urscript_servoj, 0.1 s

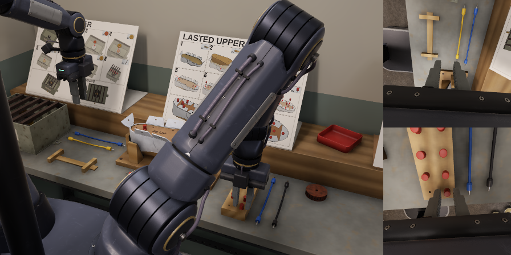R joints 15 34 7 115 -43 36 26, 405 -259 45, 0 1 -100, 1 -100 -1, 22. L joints 0 25 -5 91 -20 64 -86, 485 288 200, 0 0 -100, 100 0 0, 22. Torso joints 524. Base. Camera -352 -447 689, 80 35 -49, 40 -91 1
servoj([0.2623, 0.5905, 0.1214, 2.0124, -0.7488, 0.6211, 0.4617]) # right
rq_move(205) # right
servoj([0.0033, 0.4390, -0.0926, 1.5863, -0.3469, 1.1087, -1.4998]) # left
rq_move(204) # left
set_torso([0.524])
set_base([0.000, 0.000, 0.0000])

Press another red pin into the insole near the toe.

servoj([0.2747, 0.6064, 0.1308, 2.0135, -0.7778, 0.6112, 0.4868]) # right
